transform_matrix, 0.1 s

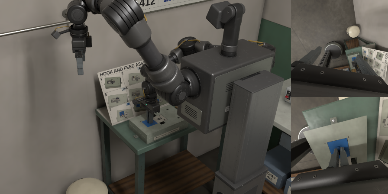R 447 79 66, 0 0 -100, 100 -2 0, 7. L 344 495 547, 0 0 -100, 86 -51 0, 110. Base. Camera -824 1043 1169, 69 -51 -52, -58 -81 2
right matrix: 0.019 1.000 0.003 0.447 1.000 -0.019 0.001 0.079 0.001 0.003 -1.000 0.066; gripper: 0.007
left matrix: 0.506 0.862 -0.004 0.344 0.862 -0.506 0.000 0.495 -0.002 -0.003 -1.000 0.547; gripper: 0.110
base: 0.000 0.000 0.000

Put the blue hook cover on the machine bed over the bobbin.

right matrix: 0.020 1.000 0.002 0.447 1.000 -0.020 0.001 0.079 0.001 0.002 -1.000 0.065; gripper: 0.005
left matrix: 0.506 0.862 -0.004 0.344 0.862 -0.506 0.000 0.495 -0.002 -0.003 -1.000 0.548
